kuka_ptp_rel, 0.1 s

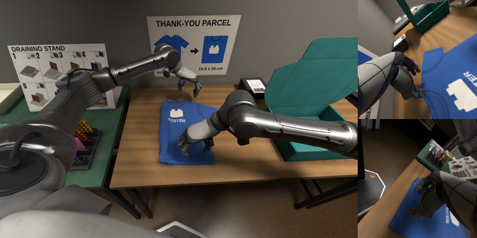R joints 69 35 -73 124 86 -57 -17, 415 79 870, -1 0 -100, -42 91 0, 51, tips 13 17 134, 25 85 135, 6 85 135, -11 85 131. L joints 56 51 -48 89 89 -63 -25, 717 215 871, 0 0 -100, -43 90 0, 51, tips 13 -17 134, 25 -85 135, 7 -85 135, -12 -85 131. Torso joints 670. Base. Head 22 48. Camera 129 31 1367, 62 25 -75, 37 -93 0

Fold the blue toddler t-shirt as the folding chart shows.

R: PTP_REL {A1 -0.79, A2 0.10, A3 -0.50, A4 -0.52, A5 -0.45, A6 0.31, A7 -0.96}
R: GRIP(51.3)
L: PTP_REL {A1 0.14, A2 -0.53, A3 -1.08, A4 -0.76, A5 -0.09, A6 1.02, A7 -0.27}
L: GRIP(51.5)
